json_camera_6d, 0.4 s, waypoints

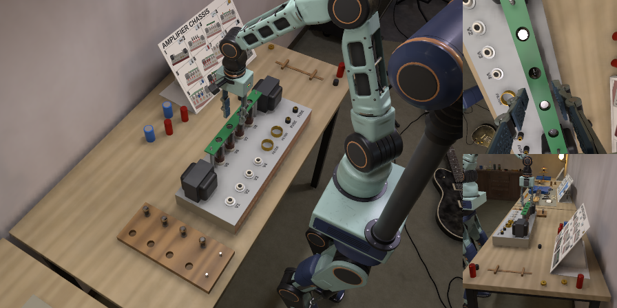R 10 -126 1384, 0 61 79, -85 -41 32, 45. Base. Camera 2040, 0 -62 -79
{"arm": {"position": [0.010, -0.126, 1.384], "rotation": [-0.525, 0.674, -0.519, -0.851, -0.414, 0.323], "gripper": 0.045}, "base": [0.000, 0.000, 0.000]}

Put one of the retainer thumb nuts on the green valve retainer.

{"arm": {"position": [0.010, -0.144, 1.359], "rotation": [-0.524, 0.675, -0.519, -0.852, -0.413, 0.323], "gripper": 0.045}, "base": [0.000, 0.000, 0.000]}
